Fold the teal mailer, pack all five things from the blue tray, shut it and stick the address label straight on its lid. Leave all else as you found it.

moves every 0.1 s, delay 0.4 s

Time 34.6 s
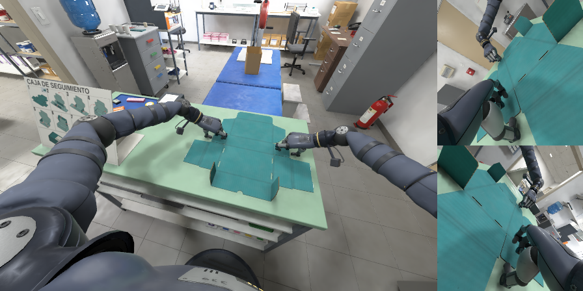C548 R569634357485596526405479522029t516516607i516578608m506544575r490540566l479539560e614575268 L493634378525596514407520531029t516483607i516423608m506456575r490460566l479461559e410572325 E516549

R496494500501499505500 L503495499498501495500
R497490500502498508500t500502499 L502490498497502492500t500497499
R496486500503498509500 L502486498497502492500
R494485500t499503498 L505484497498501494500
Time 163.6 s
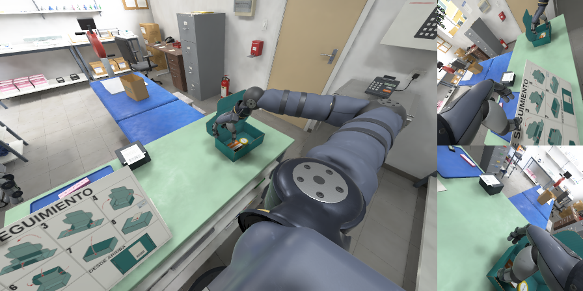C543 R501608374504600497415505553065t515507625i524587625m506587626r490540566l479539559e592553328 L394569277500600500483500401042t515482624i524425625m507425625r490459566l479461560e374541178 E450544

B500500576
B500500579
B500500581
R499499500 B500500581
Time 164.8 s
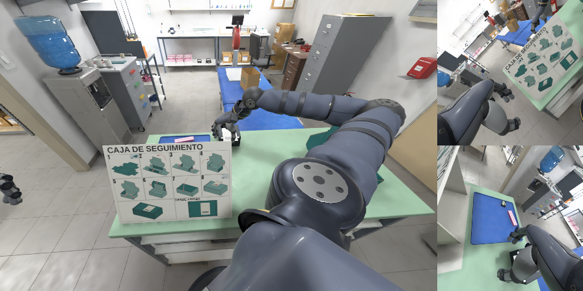C543 R501608374504600497415505553065t515507625i524587625m506587626r490540566l479539559e591553328 L394569277500600500483500401042t515482624i524425625m507425625r490459566l479461560e375541178 E450544

R501500500 L501499501 B500500547
B500500540
B500500532
R501500500 L501500500 B500500524
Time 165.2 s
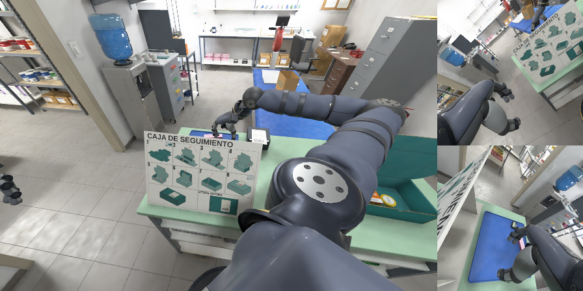C543 R501608374504600497415505553065t515507625i524587625m506587626r490540566l479539559e592553328 L394569277500600500483500401042t515482624i524425625m507425625r490459566l479461560e375541178 E450544

B500500515
R502500500 L501500501 B500500507
hold
hold
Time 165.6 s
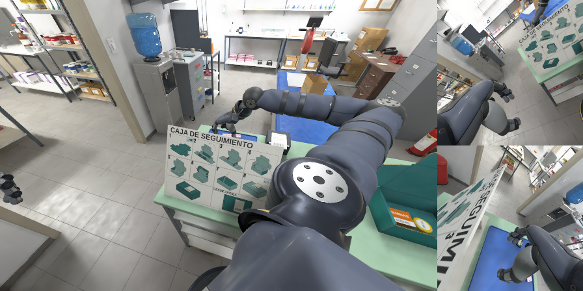C543 R501608374504600497415505553065t515507625i524587625m506587626r490540566l479539559e592553328 L394569277500600500483500401042t515482624i524425625m507425625r490459566l479461560e374541178 E450544

hold
hold
R499503508500508500500t500502500i500498500m500497500
R498506517501517500500t500505500i500495500m500495500
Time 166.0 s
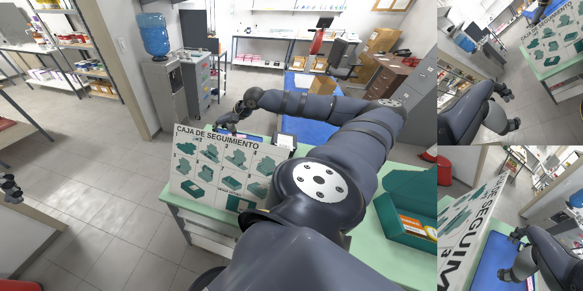C543 R502608374504600497415505553065t515507625i524587625m506587626r490540566l479539559e592553328 L394569277500600500483500401042t515482624i524425625m507425625r490459566l479461560e374541178 E450544

R497509523501524500500m500495500
R497510526501528500500t499504500i500495500m500496500
R496511528501530500500i499499500
R496511528501530499500t500509499i499496500m500495499r500500498l500500498
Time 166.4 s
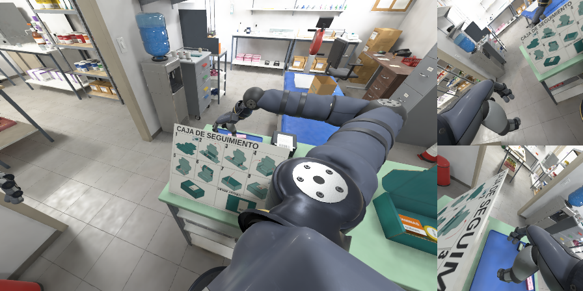C543 R502609375504600497418505557065t516507625i524587625m506587626r490540566l479539559e591553328 L394569277500600500483500401042t515482624i524425625m507425625r490459566l479461560e374541178 E450544

R496511529502530499500t500502500i500498500m500498500r500500501l501500500
R497510529502530499500t500499500i500499500m500501500r500500501l500500501
R497511528502530500500i500501500m500502500
R496511528502530500500i500501500
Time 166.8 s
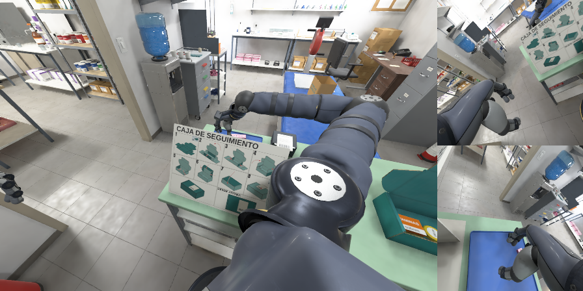C543 R500613386502600496447504585054t515512625i524581625m506581626r490540566l479539559e585553335 L394569277500600500483500401042t515482624i524425625m507425625r490459566l479461560e374541178 E450544

R496511529501530499500
R496510529501531499500
R496511528501531499500e462505518
R496513527502529499500e460504516
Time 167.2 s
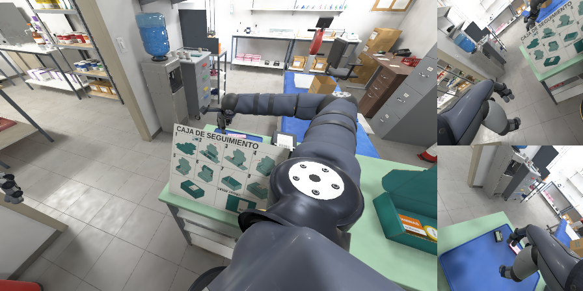C543 R499618399501600497490503599051t515514624i523580626m506580625r490540566l479539560e575556344 L394569277500600500483500401042t515482624i524425625m507425625r490459566l479461560e374541178 E450544

R494520525502524500500
R492531519501519500500
R492533511500510499500
R493529505
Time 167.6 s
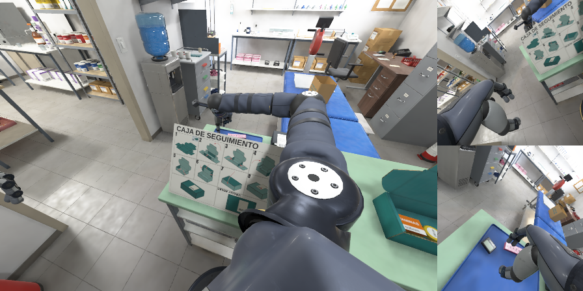C543 R497623412501600498536502593052t515513624i524580625m506580625r490540566l478539560e559559352 L394569277500600500483500401042t515482624i524425625m507425625r490459566l479461560e374541178 E450544

R496516501501500500500
hold
R501500500
R501500500
